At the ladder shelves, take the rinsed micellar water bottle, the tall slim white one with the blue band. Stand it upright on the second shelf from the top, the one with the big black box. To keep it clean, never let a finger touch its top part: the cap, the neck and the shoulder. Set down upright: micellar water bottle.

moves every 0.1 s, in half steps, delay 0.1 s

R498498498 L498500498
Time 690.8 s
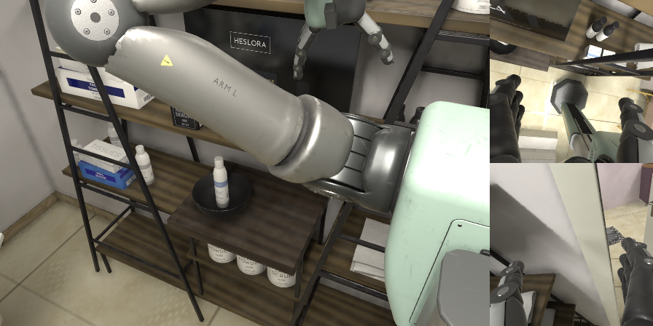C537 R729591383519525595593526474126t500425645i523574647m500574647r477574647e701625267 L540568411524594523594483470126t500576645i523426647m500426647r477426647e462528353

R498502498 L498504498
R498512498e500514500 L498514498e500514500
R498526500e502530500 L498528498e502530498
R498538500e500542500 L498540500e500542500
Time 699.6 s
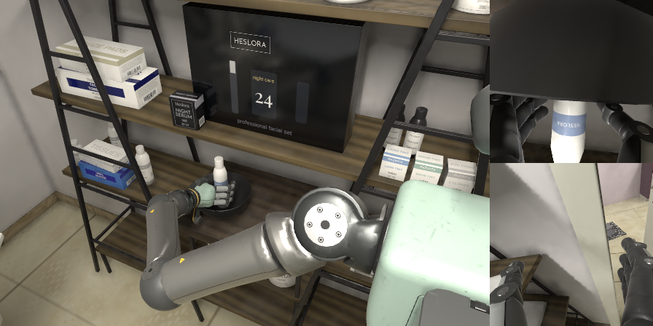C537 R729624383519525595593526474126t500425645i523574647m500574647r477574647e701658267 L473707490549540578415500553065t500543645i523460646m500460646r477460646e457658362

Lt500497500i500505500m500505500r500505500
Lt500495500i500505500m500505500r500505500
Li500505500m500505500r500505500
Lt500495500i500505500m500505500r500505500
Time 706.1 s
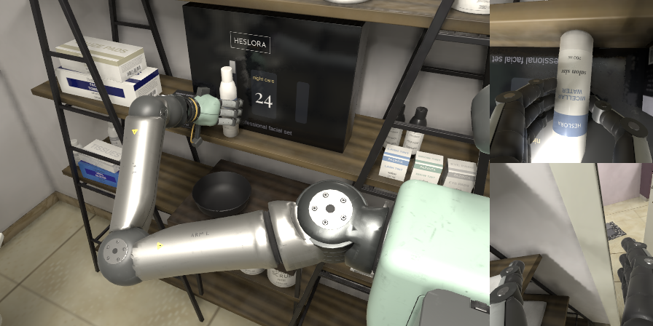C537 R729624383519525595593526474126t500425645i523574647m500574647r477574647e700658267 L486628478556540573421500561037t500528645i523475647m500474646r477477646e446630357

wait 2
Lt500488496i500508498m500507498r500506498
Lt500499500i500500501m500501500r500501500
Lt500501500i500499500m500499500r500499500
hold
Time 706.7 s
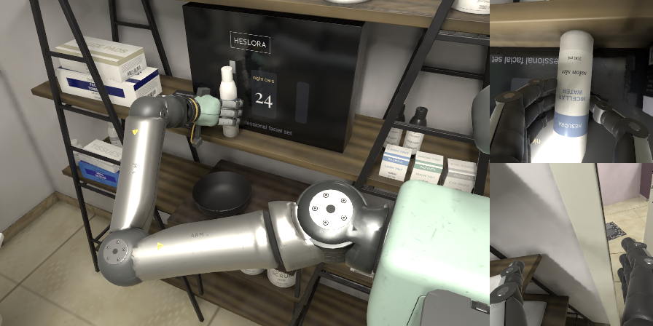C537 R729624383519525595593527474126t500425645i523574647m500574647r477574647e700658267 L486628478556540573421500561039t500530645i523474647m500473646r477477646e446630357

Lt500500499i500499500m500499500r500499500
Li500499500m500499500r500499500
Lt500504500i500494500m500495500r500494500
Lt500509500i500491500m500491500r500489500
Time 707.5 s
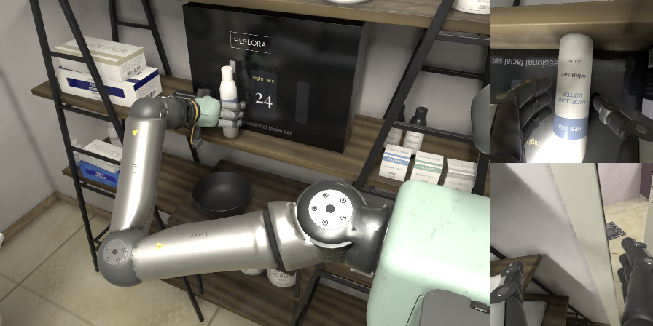C537 R729624383519525595593526474126t500425645i523574647m500574647r477574647e701658267 L486629478556540573421500561057t500539644i523464647m500465646r477465646e446630357

L493496490t500502500i500497499m500497500r500496500
L482492475
L469488460t500503500i500497500m500496500r500496500
L460486449500498500500t500504500i500496500m500495500r500496500e503508464
L453482439m500497500
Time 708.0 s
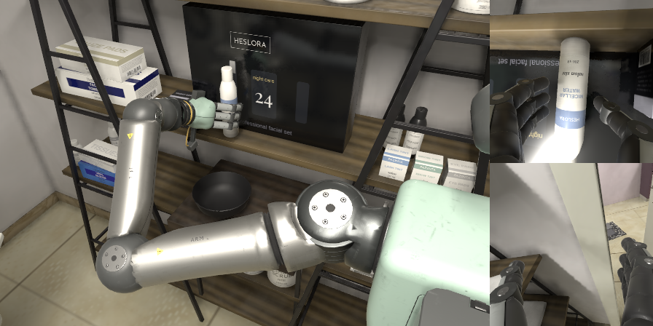C537 R729624383519525595593526474126t500425645i523574647m500574647r477574647e701658267 L482627474556540573421500561060t500540644i523462646m500462646r477461646e446630353

L451480434500496500500t500506500i500494500m500494500r500495500
L455484441500496500500t500503500i500498500m500498500r500498500
L467488456500498500500t500505500i500496500m500495500r500495500
L482492475500498500500i500497500r500497500
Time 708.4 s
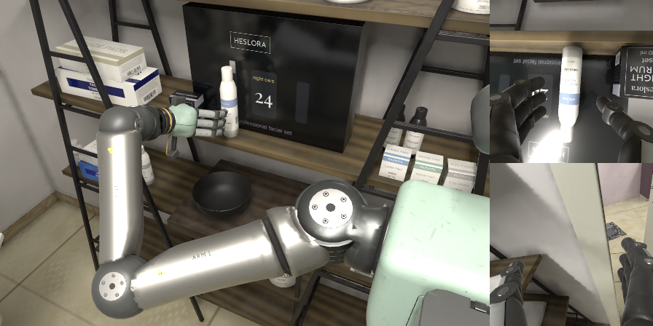C537 R729623383519525595593526474126t500425645i523574647m500574647r477574647e701658267 L472624461554540574419500559070t500545644i523457646m500457646r477457646e448631342

L493496490
hold
hold
hold
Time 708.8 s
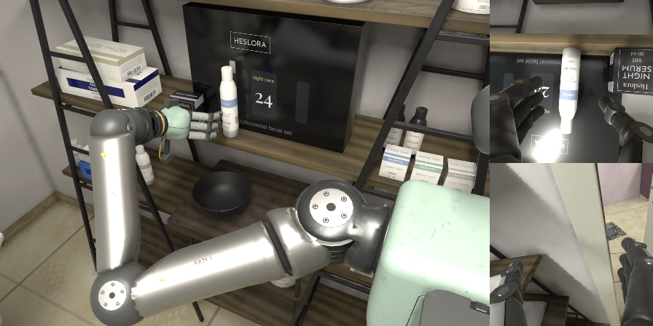C537 R729624383519525595593526474126t500425645i523574647m500574647r477574647e701658267 L470623457553540575418500558076t500547645i523454646m500454646r477455646e448631339

hold
hold
hold
hold
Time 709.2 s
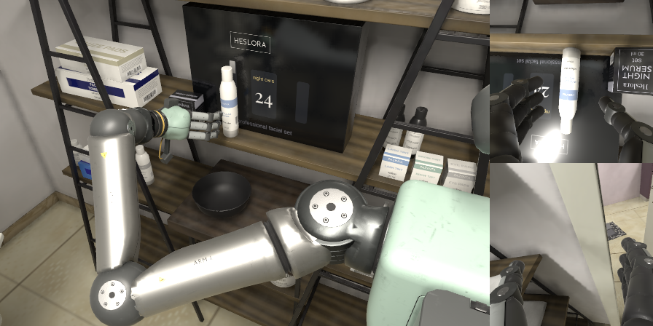C537 R729624383519525595593526474126t500425645i523574647m500574647r477574647e701658267 L470623457553540575418500558076t500548644i523454646m500454646r477455646e448631339

hold
hold
hold
hold
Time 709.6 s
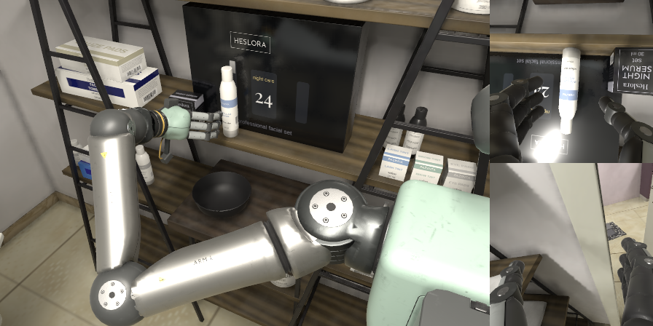C537 R729624383519525595593526474126t500425645i523574647m500574647r477574647e701658267 L470623457553540575418500558076t500548644i523454646m500454646r477455646e448631339

done
